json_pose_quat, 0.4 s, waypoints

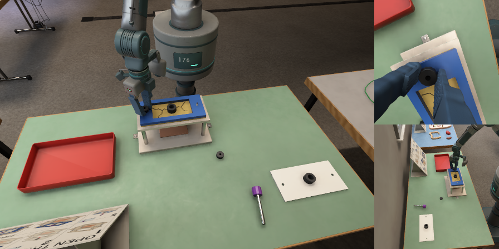R 529 -182 158, 1 1 -100, -84 54 0, 28. Base. Camera 1069 -74 695, -64 5 -77, 7 100 1
{"arm": {"position": [0.529, -0.182, 0.158], "rotation": [0.006, -0.480, 0.877, 0.004], "gripper": 0.028}, "base": [0.000, 0.000, 0.000]}

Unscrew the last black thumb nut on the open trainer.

{"arm": {"position": [0.528, -0.195, 0.158], "rotation": [0.001, -0.824, 0.567, -0.002], "gripper": 0.000}}
